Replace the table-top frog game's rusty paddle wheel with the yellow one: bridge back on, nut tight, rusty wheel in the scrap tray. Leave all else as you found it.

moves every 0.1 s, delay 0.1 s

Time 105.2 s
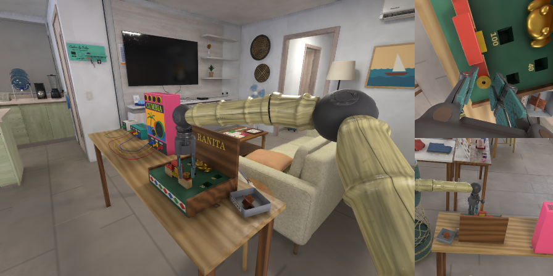C517 R482586424501600500597499522034e577517353

R500500500499448500500
R499500499499448500500
R499500500500448500500
R500500500500447501500
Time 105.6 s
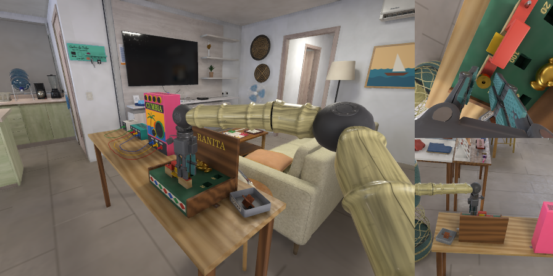C517 R482586424500600500554500584034e580524356

R500499500500447501500
R499500500500448500500
R500500499500448500500
R500500499499448500500
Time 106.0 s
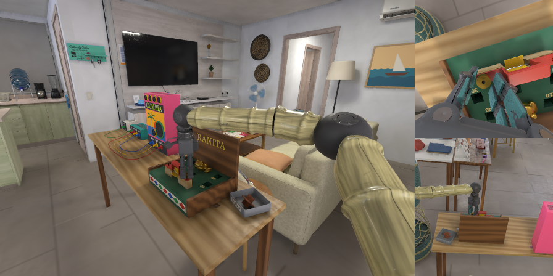C517 R482585424500600501478499598034e583530359

R500500500500448500500
R499500500500447500500
R499499500500448500500
R500499500500447500500
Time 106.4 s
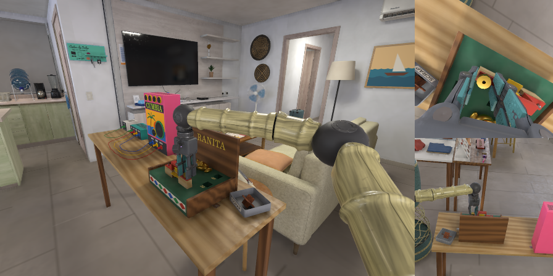C517 R482585424500600500416500554034e584536361

R500500499499448500500
R499500499499447500500
R499500500500447500500
R500500500500448501500
